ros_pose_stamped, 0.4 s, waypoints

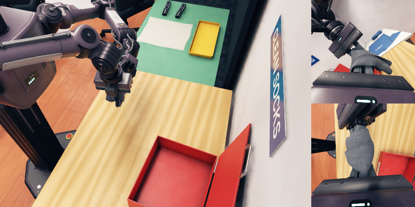R 472 -20 298, -2 17 -99, 99 14 0, 19. L 463 9 319, 15 -99 0, -61 -9 -78, 6. Base. Camera 755 -529 961, -18 61 -77, 96 28 0
right_pose: {position: {x: 0.4718, y: -0.0195, z: 0.2985}, orientation: {x: -0.653, y: -0.753, z: -0.057, w: 0.064}}
right_gripper: {position: 0.0190}
left_pose: {position: {x: 0.4631, y: 0.0090, z: 0.3188}, orientation: {x: 0.280, y: -0.648, z: 0.685, w: 0.183}}
left_gripper: {position: 0.0064}
base: {forward: 0.0000, left: 0.0000, turn_left: 0.000}

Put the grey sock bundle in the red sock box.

right_pose: {position: {x: 0.4721, y: -0.0166, z: 0.2994}, orientation: {x: -0.653, y: -0.752, z: -0.057, w: 0.065}}
right_gripper: {position: 0.0099}
left_pose: {position: {x: 0.4598, y: 0.0118, z: 0.3184}, orientation: {x: 0.201, y: -0.677, z: 0.700, w: 0.107}}
left_gripper: {position: 0.0215}
base: {forward: 0.0000, left: -0.0001, turn_left: 0.000}
